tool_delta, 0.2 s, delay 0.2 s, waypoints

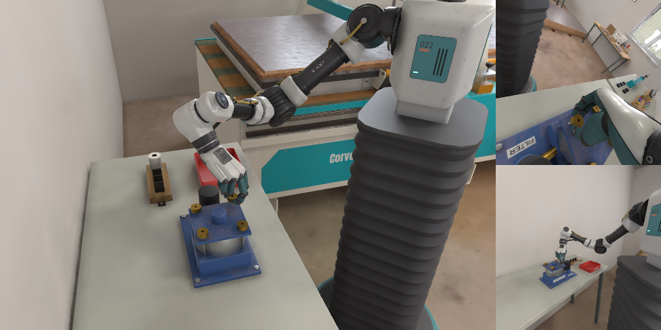R -43 598 809, 1 100 0, 80 0 -60, 16, tips 13 32 124, 24 62 125, 6 65 125, -10 43 56, -22 42 51. Base. Camera 754, 0 53 85, 100 1 0

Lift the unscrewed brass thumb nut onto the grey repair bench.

R526506491501500525485t506530487i497486494m499485493r500500500l501499500 B500500500
